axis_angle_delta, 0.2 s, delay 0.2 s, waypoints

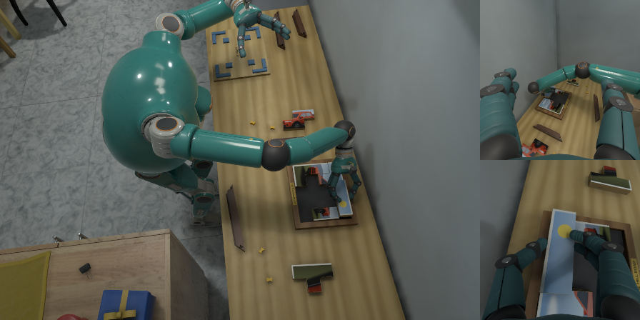R 617 -386 66, -4 -71 -70, -98 -9 15, 36, tips 0 -28 146, 12 23 146, -12 29 147. L 389 -25 471, 34 -93 -15, -94 -34 -6, 126, tips 0 75 145, 12 -74 147, -12 -74 147. Base. Camera 283 -833 1228, -1 48 -87, 99 -10 -7

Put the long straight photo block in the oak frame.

right position: 0.1 0.1 -0.1; rotation: -0.11 -0.20 0.97 0.7; gripper: 2.1; thumb: 0.0 0.5 -0.1; index: 0.0 0.0 0.0; middle: 0.0 -0.6 -0.1
left position: 0.0 0.0 0.0; rotation: -0.31 0.88 -0.37 0.2
base: 0.0 0.0 0.0
